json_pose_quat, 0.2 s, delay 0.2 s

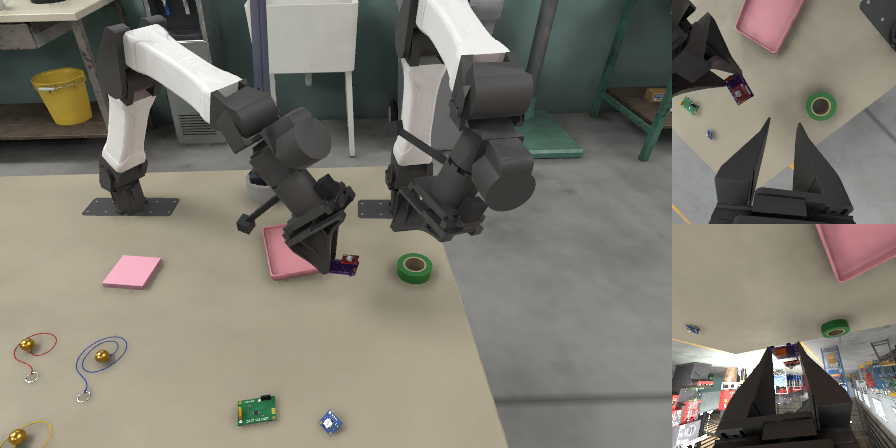R 337 152 92, 18 60 -78, -98 20 -8, 34. L 304 274 144, -4 -34 -94, -57 78 -26, 35. Camera 875 205 564, -80 -5 -60, -5 100 -2
{"right": {"position": [0.337, 0.152, 0.092], "rotation": [0.278, -0.607, 0.723, 0.179], "gripper": 0.034}, "left": {"position": [0.304, 0.274, 0.144], "rotation": [0.068, 0.294, -0.940, 0.158], "gripper": 0.035}}

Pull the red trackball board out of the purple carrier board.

{"right": {"rotation": [0.279, -0.607, 0.723, 0.179], "gripper": 0.024}, "left": {"position": [0.315, 0.251, 0.141], "rotation": [0.120, 0.401, -0.886, 0.200]}}
